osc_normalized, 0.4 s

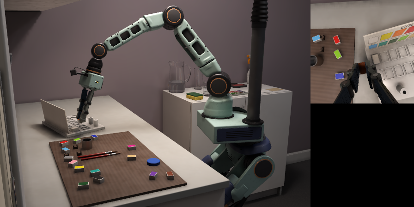R 642 32 95, 30 17 -94, 51 -86 0, 18. Base. Camera 534 1446 482, -14 -96 -24, -99 15 -1

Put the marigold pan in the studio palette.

[0.297, -0.384, -0.064, 0.007, 0.006, 0.018, 0.87, 0.000, 0.000, 0.000]
